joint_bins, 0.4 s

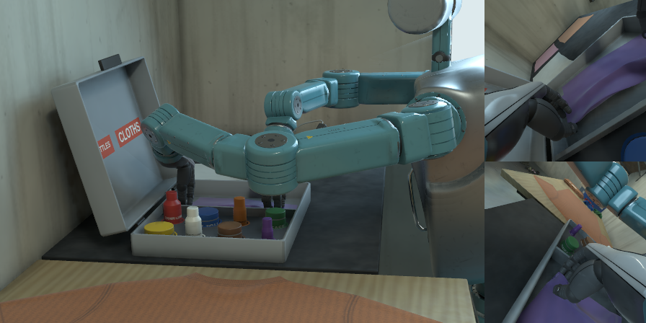R joints 108 -8 -89 79 95 -55 -10, 445 207 32, 0 0 -100, -9 100 0, 22, tips 15 29 124, 21 66 126, 4 65 125. L joints 98 46 -72 70 108 -74 -51, 643 254 33, 0 0 -100, -32 95 0, 22, tips 15 -29 125, 21 -65 125, 4 -65 125. Torso joints 128. Base. Camera -146 1637 540, 41 -88 -25, -91 -42 -3

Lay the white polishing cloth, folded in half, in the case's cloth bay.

130 128 130 128 129 126 128 60 128 128 128 128 128 128 128 128 128 130 128 129 128 128 126 130 61 128 128 128 128 128 128 128 128 128 128 128 128 128
